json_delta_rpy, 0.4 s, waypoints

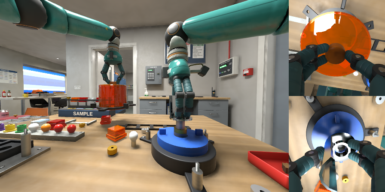R 478 16 111, -13 -4 -99, -97 -21 13, 38, tips 0 -29 145, 12 26 146, -12 27 147. L 609 332 226, 0 0 -100, 37 -93 0, 25, tips 0 21 145, 12 -21 146, -12 -23 147. Base. Camera 186 28 163, 95 31 -3, 31 -95 0

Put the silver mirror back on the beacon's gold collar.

{"right": {"position": {"x": -1.3, "y": 0.2, "z": -3.1}, "rotation": {"roll": -0.6, "pitch": 3.5, "yaw": 0.0}, "grip": 0.18, "thumb": {"thumb_x": 0.0, "thumb_y": 9.7, "thumb_z": -2.8}, "index": {"index_x": 0.0, "index_y": -6.9, "index_z": -1.7}, "middle": {"middle_x": 0.0, "middle_y": -7.9, "middle_z": -1.9}}, "left": {"position": {"x": -0.1, "y": 0.2, "z": 0.7}, "grip": 0.08, "thumb": {"thumb_x": 0.0, "thumb_y": -19.1, "thumb_z": -8.0}, "index": {"index_x": 0.0, "index_y": 15.4, "index_z": -5.2}, "middle": {"middle_x": 0.0, "middle_y": 16.4, "middle_z": -5.2}}, "base": {"forward": 0.0, "left": 0.1, "turn_left": 0.0}}
